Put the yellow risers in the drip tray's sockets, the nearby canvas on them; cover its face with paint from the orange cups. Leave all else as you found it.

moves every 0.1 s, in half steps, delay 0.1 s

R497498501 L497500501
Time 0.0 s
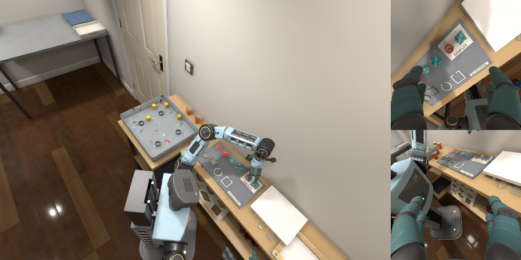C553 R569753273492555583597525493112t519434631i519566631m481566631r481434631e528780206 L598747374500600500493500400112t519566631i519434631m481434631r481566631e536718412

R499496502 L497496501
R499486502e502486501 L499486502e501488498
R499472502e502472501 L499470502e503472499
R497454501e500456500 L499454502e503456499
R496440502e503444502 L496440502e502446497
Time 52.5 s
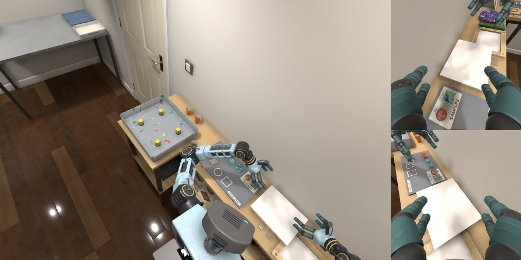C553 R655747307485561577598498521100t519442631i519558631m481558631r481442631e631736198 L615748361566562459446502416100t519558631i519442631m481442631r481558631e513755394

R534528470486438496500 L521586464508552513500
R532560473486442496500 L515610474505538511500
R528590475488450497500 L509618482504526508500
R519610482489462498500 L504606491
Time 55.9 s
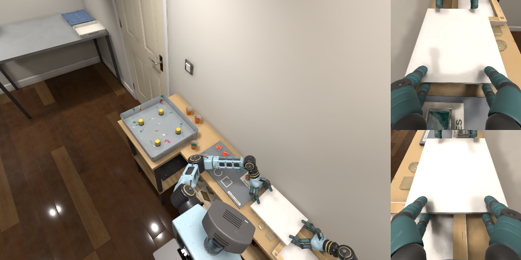C553 R661783303455570555577500564100t519442631i519558631m481558631r481442631e636747213 L621783351546570445423500436100t519558631i519442631m481442631r481559631e522766387

R470434502 L484434487
R450424510 L466424494
R430422523 L444422509497502498500r500498501
R406430541502502501500r500501500 L424432529
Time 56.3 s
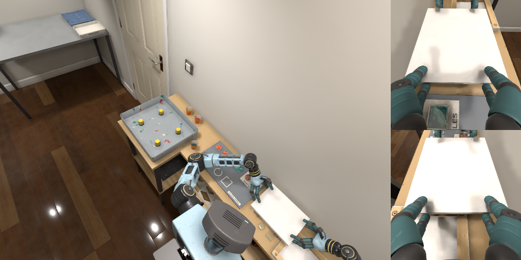C553 R658775302455570555577500563100t519442631i519558631m481558631r481441631e636744211 L618774351545570445423500436100t519558631i519442631m481442631r481559631e522763389

R390444562e504484508 L408446549497504498500r500497501
R387460581502504504500e510488528 L408462571498506499500
R389472597502504504500e514492545 L411472588498506499500m500499500
R395480606502506504500r500502501 L420480600498506499500
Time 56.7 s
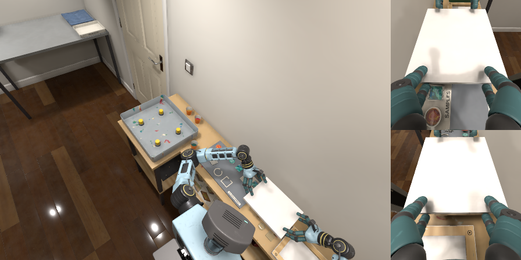C553 R645765309456571555578499562100t519442631i519558631m481558631r481441630e636741211 L605765358545570444422500437100t519558631i519442631m481442631r481559631e511759393

R399484611503506502500m500499501 L424484605498506499500
R403486611503506502500 L429488604498508499500r500497501
R406488606503506502500 L431488601
R416490595503506502500r500502501 L440490588498506499500
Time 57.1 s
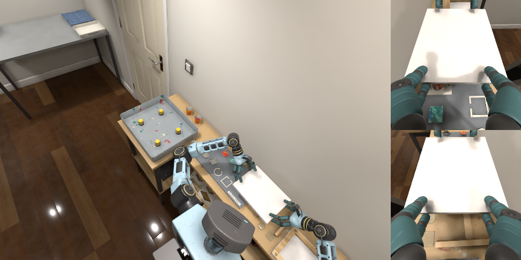C553 R630763325458571557580500560100t519442631i519558631m481559631r481442631e639740221 L593762376542570443420500440100t519558631i519442631m481441631r481558631e500755394

R426490583 L449492574
R440492566 L463494557499504497500m500501501
R455494550503502502500m500498501 L473494537
R469496532r500501501 L485496519
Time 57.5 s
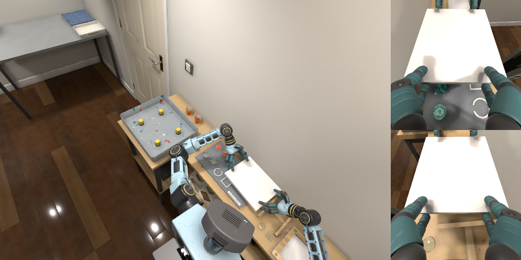C553 R620761338459571558582500557100t519442631i519558631m481559631r481442631e640739232 L584761390541570441418500443100t519558631i519442631m481441631r481558631e496752395

Rm500497501
R486498510m500496501
Lm500502501
Rm500496500 L504500491498500499500
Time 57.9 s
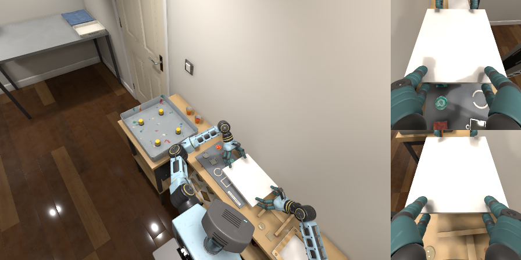C553 R617761342460571558582500557100t519442631i519558631m481559631r481442631e640739235 L581761394541570441418500443100t519558631i519442631m481441631r481558631e495752395

Lm500502500
L505500489
B499500500
R492498504 B493500500
B483500500
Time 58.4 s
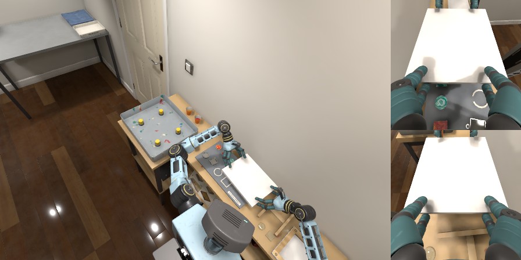C553 R617761342460571558582500557100t519442631i519558631m481558630r481441631e640739235 L581761394540570441418500443100t519558631i519442631m481442631r481559631e495752395

R489496502504500501500m500496501r500503500 B470500500
R486494500m500496502 B458500500
Lr500496501 B448500500
B441500500
